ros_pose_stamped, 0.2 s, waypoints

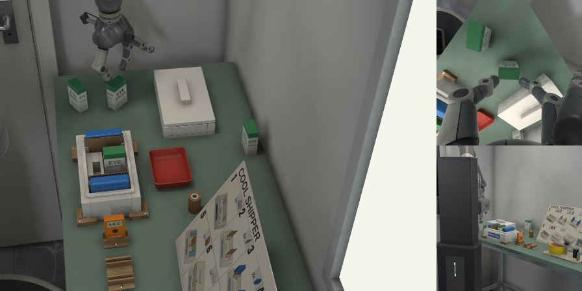R 596 134 127, 2 0 -100, 97 23 2, 40, tips 0 -33 176, 30 125 157, 0 31 178, -30 123 159. Base. Camera -331 -1225 1394, 51 51 -69, 74 -67 4
pose: {position: {x: 0.5962, y: 0.1335, z: 0.1271}, orientation: {x: 0.621, y: 0.784, z: 0.006, w: 0.010}}
gripper: {position: 0.0401}
thumb: {thumb_x: 0.0000, thumb_y: -0.0329, thumb_z: 0.1761}
index: {index_x: 0.0303, index_y: 0.1246, index_z: 0.1571}
middle: {middle_x: 0.0000, middle_y: 0.0305, middle_z: 0.1781}
ring: {ring_x: -0.0303, ring_y: 0.1229, ring_z: 0.1587}
base: {forward: 0.0000, left: 0.0000, turn_left: 0.000}

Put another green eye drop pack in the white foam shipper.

pose: {position: {x: 0.5965, y: 0.1328, z: 0.1250}, orientation: {x: 0.620, y: 0.784, z: 0.011, w: 0.008}}
gripper: {position: 0.0398}
thumb: {thumb_x: 0.0000, thumb_y: -0.0330, thumb_z: 0.1760}
index: {index_x: 0.0303, index_y: 0.1239, index_z: 0.1573}
middle: {middle_x: 0.0000, middle_y: 0.0306, middle_z: 0.1780}
ring: {ring_x: -0.0303, ring_y: 0.1254, ring_z: 0.1562}
